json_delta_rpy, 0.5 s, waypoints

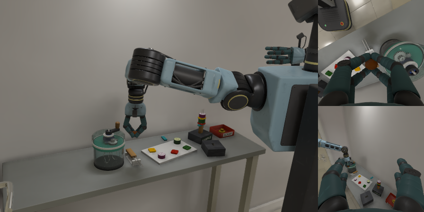R 420 -48 477, 40 91 -7, 92 -40 2, 112, tips 19 -66 131, 19 66 131, -19 66 131, -19 -66 131. L 346 514 159, 0 0 -100, 10 99 0, 0, tips 20 7 129, 19 -7 129, -19 -7 129, -19 7 130. Base. Camera -729 581 648, 94 -14 -33, -13 -99 5

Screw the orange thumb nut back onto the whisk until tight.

{"right": {"position": {"x": 0.1, "y": 0.5, "z": 0.0}, "rotation": {"roll": 0.1, "pitch": -0.1, "yaw": 0.0}}, "left": {"position": {"x": 23.1, "y": 60.3, "z": 26.9}, "rotation": {"roll": -0.4, "pitch": -0.1, "yaw": 56.8}, "thumb": {"thumb_x": -0.6, "thumb_y": -5.7, "thumb_z": -2.5}, "index": {"index_x": 0.0, "index_y": 9.7, "index_z": -4.4}, "middle": {"middle_x": 0.0, "middle_y": 10.7, "middle_z": -5.2}, "ring": {"ring_x": 0.0, "ring_y": -11.1, "ring_z": -5.4}}, "base": {"forward": 0.1, "left": 0.1, "turn_left": 0.0}}
